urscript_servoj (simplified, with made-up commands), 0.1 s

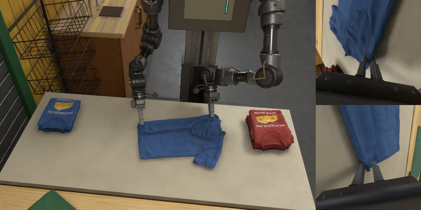R joints -25 2 16 107 -31 -42 -85, 354 -291 29, 60 13 -79, 77 18 62, 22. L joints 38 9 -125 102 -6 -100 52, 271 67 30, 61 11 -79, -77 -18 -62, 13. Torso joints 935. Base. Camera 1446 -100 1205, -72 -7 -69, -9 100 0
right: servoj([-0.4369, 0.0264, 0.2735, 1.8655, -0.5327, -0.7324, -1.4855])
right: rq_move(203)
left: servoj([0.6634, 0.1538, -2.1902, 1.7813, -0.0976, -1.7458, 0.9009])
left: rq_move(226)
set_torso([0.935])
set_base([0.000, 0.000, 0.0000])

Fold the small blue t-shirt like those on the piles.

right: servoj([-0.4372, 0.0250, 0.2736, 1.8668, -0.5314, -0.7336, -1.4877])
left: servoj([0.6635, 0.1542, -2.1896, 1.7823, -0.0976, -1.7464, 0.9005])
left: rq_move(203)
set_base([0.000, 0.000, 0.0001])
